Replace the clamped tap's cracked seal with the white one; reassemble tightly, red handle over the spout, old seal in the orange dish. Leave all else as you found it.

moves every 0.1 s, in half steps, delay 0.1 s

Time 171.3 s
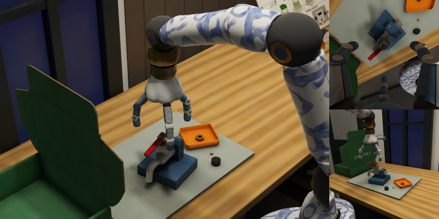C534 R499694520500600500598500482122t500431646i560535647m440535647e557609468

R572510535500410500500t500505500i490494500m510494500
R572510535500408500500t500505500i490494500m511494500
R571510533498408500500t500507500i489494500m511494500
R569514533498408500500t500508500i490494500m511494500
R567518534500408500500t500508500i490494500m511494500
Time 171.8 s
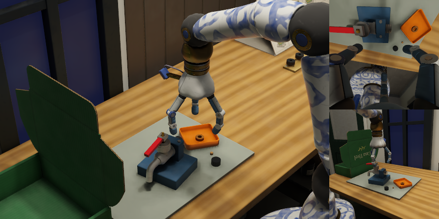C534 R518698530500600499577501563092t500441646i545526647m456526646e566606471

R558532530500408500500t500508500i490494500m510494500
R546550522500412500500t500508500i490494500m510494500
R528562514500424500500t500509500i489494500m510494500
R514568505500436500500t500511500i489494500m510494500
R504572501500446500500t500512500i490494500m509495500
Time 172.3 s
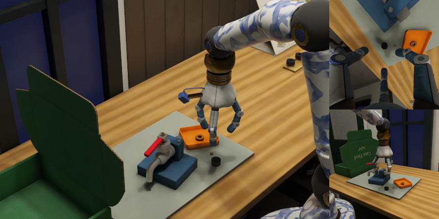C534 R529712535500600499512501599059t500455646i529517647m471517647e565607476

R502570500500452502500t500512500i495497500m504497500
R500556500500462502500t500512500i496498500m503498500
R500536500500474500500t500505500i498499500
R500518500500488500500t500502499i494496498m507496498
Rt500502500i499500500m501500500
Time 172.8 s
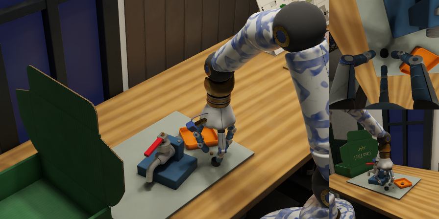C534 R529725536500600499482501598039t500469646i522513646m478513646e559610481

Rt500504500i501501500
hold
Rt500501500i499499500m501499500
Rt500504498i493496497m507496497
Rt500501500i499499500m501499500
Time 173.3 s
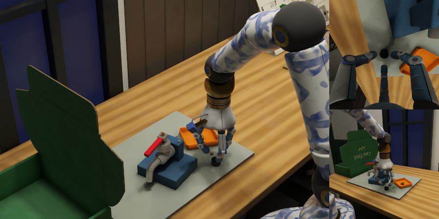C534 R529725535500600499482501598033t500473646i520512646m480512646e559610481

Ri503501501m497501501
hold
Rt500500501
Ri501501500m499501500
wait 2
R500508500
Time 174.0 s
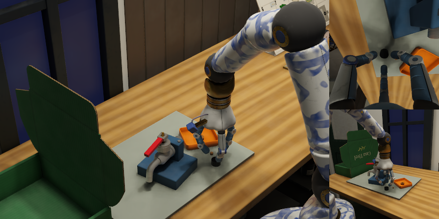C534 R529725535500600499482501598037t500474647i523513646m477513646e559610481

R500518500502500500500
R500524500
R500524500
R500522500
R500518500
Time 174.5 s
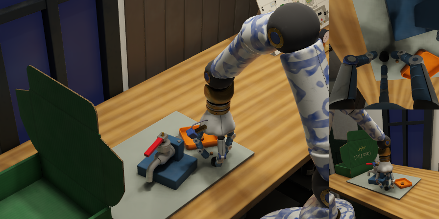C534 R529730536500600500482500598037t500474647i523513646m477513646e556612483

R500510500
Rt500503500i498499500m502499500
Rt500506500i496498500m504498500
Ri496498500m504498500
Rt500506500i496498500m504498500
